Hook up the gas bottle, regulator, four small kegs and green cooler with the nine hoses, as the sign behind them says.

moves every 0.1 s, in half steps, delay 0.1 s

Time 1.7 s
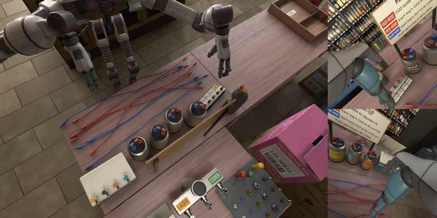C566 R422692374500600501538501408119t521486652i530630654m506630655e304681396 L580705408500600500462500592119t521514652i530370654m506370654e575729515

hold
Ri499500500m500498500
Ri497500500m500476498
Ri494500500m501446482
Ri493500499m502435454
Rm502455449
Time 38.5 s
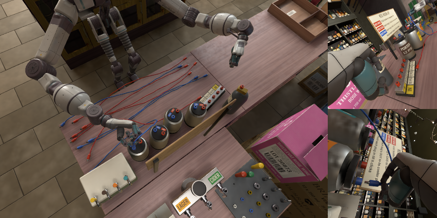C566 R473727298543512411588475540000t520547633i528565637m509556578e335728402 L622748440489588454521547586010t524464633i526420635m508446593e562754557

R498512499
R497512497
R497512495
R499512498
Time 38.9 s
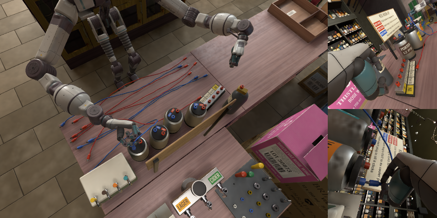C566 R473729298542512410589476539000t520547633i528565637m509556578e335729402 L622748440489588454521547586010t524464633i526420635m508446593e562754557

R501512498t506516492
R501512496t506513494i503486491m500499501
Rt506511495i503488492m500499503
Rt505509496i502490493m500499503
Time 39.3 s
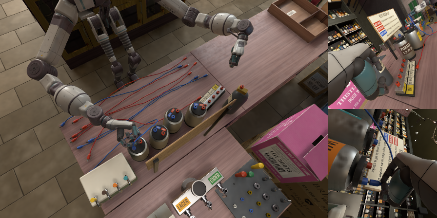C566 R473731297542512410589476539000t520547633i528565637m509556579e336730403 L622748440489588454521547586010t524464633i526420635m508446593e562754557

Rt505506498i502492495m500500504
Rt504503499i501495497m500500504
R499508498m500499505
R497512497
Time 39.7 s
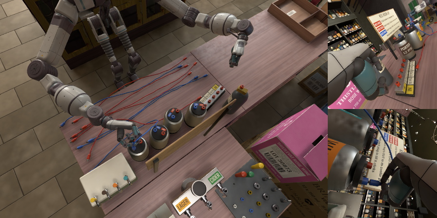C566 R473731297542512410589476539000t520547633i528565637m509555583e336730403 L622748440489588454521547586010t524464633i526420635m508446593e562754557

R497518497t505504498m500500503
R499526498t505504499
R499534496
R499538496m500500501
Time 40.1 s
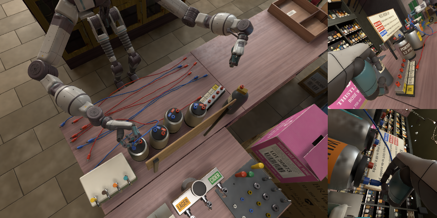C566 R472732297542511410589476539000t520547633i527566637m509554587e336732403 L622748440489588454521548585010t524464633i526420635m508446593e562754557

R501538496i501494496
R501536496t506504498
Rt508504498i502492495m500500499
R501522496t509505498
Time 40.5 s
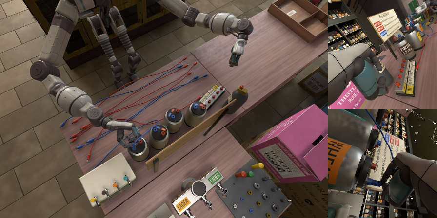C566 R472734297542511410589476539000t516548632i527566637m509554588e337734404 L622748441489588454521548585010t524464633i526420635m508446593e562754557

R501512496i502491495
R501502496
R499496496t508506497i501490494m500500499
R499498496
